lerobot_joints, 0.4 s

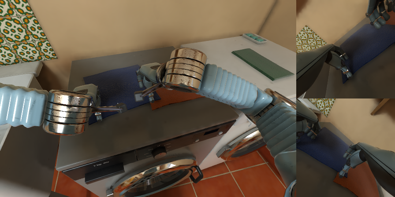R joints 48 53 -27 141 35 -101 61, 502 -126 55, 0 0 -100, 100 7 0, 67, tips 16 47 128, 25 131 127, 6 131 127, -11 132 122, -27 134 106. L joints 101 56 -94 136 39 -87 115, 503 57 19, 0 -1 -100, -100 -6 0, 67, tips 16 -47 128, 25 -131 128, 7 -131 128, -11 -132 122, -27 -134 106. Torso joints 285. Camera 159 -24 391, 66 -20 -72, -29 -96 0
{"right_j1.pos": 48.3, "right_j2.pos": 53.4, "right_j3.pos": -26.9, "right_j4.pos": 140.9, "right_j5.pos": 34.6, "right_j6.pos": -100.7, "right_j7.pos": 61.1, "right_grip.pos": 62, "right_thumb_x.pos": 16.1, "right_thumb_y.pos": 47.4, "right_thumb_z.pos": 127.8, "right_index_x.pos": 24.8, "right_index_y.pos": 130.6, "right_index_z.pos": 127.3, "right_middle_x.pos": 6.4, "right_middle_y.pos": 131.0, "right_middle_z.pos": 127.2, "right_ring_x.pos": -11.3, "right_ring_y.pos": 131.9, "right_ring_z.pos": 122.4, "right_little_x.pos": -27.2, "right_little_y.pos": 134.1, "right_little_z.pos": 106.2, "left_j1.pos": 101.2, "left_j2.pos": 55.7, "left_j3.pos": -94.4, "left_j4.pos": 136.5, "left_j5.pos": 38.7, "left_j6.pos": -87.4, "left_j7.pos": 115.0, "left_grip.pos": 62, "left_thumb_x.pos": 16.2, "left_thumb_y.pos": -47.5, "left_thumb_z.pos": 127.7, "left_index_x.pos": 25.0, "left_index_y.pos": -130.8, "left_index_z.pos": 127.6, "left_middle_x.pos": 6.6, "left_middle_y.pos": -131.1, "left_middle_z.pos": 127.5, "left_ring_x.pos": -11.2, "left_ring_y.pos": -131.9, "left_ring_z.pos": 122.4, "left_little_x.pos": -27.5, "left_little_y.pos": -134.4, "left_little_z.pos": 106.0, "t1.pos": 284.9}

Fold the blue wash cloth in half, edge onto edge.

{"right_j1.pos": 54.6, "right_j2.pos": 44.6, "right_j3.pos": -35.4, "right_j4.pos": 138.5, "right_j5.pos": 28.4, "right_j6.pos": -106.4, "right_j7.pos": 64.4, "right_grip.pos": 62, "right_thumb_x.pos": 16.1, "right_thumb_y.pos": 47.2, "right_thumb_z.pos": 127.8, "right_index_x.pos": 24.7, "right_index_y.pos": 130.4, "right_index_z.pos": 127.3, "right_middle_x.pos": 6.4, "right_middle_y.pos": 131.4, "right_middle_z.pos": 127.2, "right_ring_x.pos": -11.3, "right_ring_y.pos": 131.7, "right_ring_z.pos": 122.4, "right_little_x.pos": -27.2, "right_little_y.pos": 134.1, "right_little_z.pos": 106.1, "left_j1.pos": 100.3, "left_j2.pos": 71.1, "left_j3.pos": -98.7, "left_j4.pos": 140.9, "left_j5.pos": 32.8, "left_j6.pos": -72.9, "left_j7.pos": 105.4, "left_grip.pos": 63, "left_thumb_x.pos": 16.2, "left_thumb_y.pos": -46.5, "left_thumb_z.pos": 127.7, "left_index_x.pos": 24.8, "left_index_y.pos": -130.1, "left_index_z.pos": 128.1, "left_middle_x.pos": 6.3, "left_middle_y.pos": -131.8, "left_middle_z.pos": 127.2, "left_ring_x.pos": -11.2, "left_ring_y.pos": -131.7, "left_ring_z.pos": 122.4, "left_little_x.pos": -27.5, "left_little_y.pos": -134.8, "left_little_z.pos": 106.2, "t1.pos": 283.1}
